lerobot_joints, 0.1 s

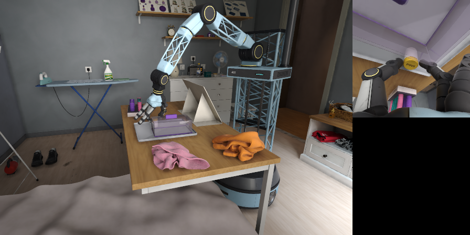R joints 9 60 -2 85 -23 35 12, 797 -204 822, -1 -26 -97, 100 -5 0, 41, tips 0 -33 175, 30 124 157, 0 31 178, -30 122 159. Torso joints 592. Base. Camera 1487 837 1223, -61 -73 -30, -77 64 0
{"j1.pos": 8.5, "j2.pos": 60.0, "j3.pos": -2.4, "j4.pos": 85.5, "j5.pos": -22.9, "j6.pos": 34.7, "j7.pos": 12.1, "grip.pos": 27, "thumb_x.pos": 0.0, "thumb_y.pos": -33.3, "thumb_z.pos": 175.4, "index_x.pos": 30.3, "index_y.pos": 124.4, "index_z.pos": 157.3, "middle_x.pos": 0.0, "middle_y.pos": 30.7, "middle_z.pos": 177.9, "ring_x.pos": -30.3, "ring_y.pos": 122.2, "ring_z.pos": 159.3, "t1.pos": 592.4, "forward.pos": 0.0, "left.pos": 0.0, "turn_left.pos": 0.0}

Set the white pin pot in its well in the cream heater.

{"j1.pos": 8.5, "j2.pos": 60.0, "j3.pos": -2.4, "j4.pos": 85.5, "j5.pos": -22.9, "j6.pos": 34.7, "j7.pos": 12.1, "grip.pos": 24, "thumb_x.pos": 0.0, "thumb_y.pos": -30.5, "thumb_z.pos": 175.4, "index_x.pos": 30.3, "index_y.pos": 124.3, "index_z.pos": 157.5, "middle_x.pos": 0.0, "middle_y.pos": 26.1, "middle_z.pos": 176.9, "ring_x.pos": -30.3, "ring_y.pos": 123.9, "ring_z.pos": 157.6, "t1.pos": 592.4, "forward.pos": 0.0, "left.pos": 0.0, "turn_left.pos": 0.0}
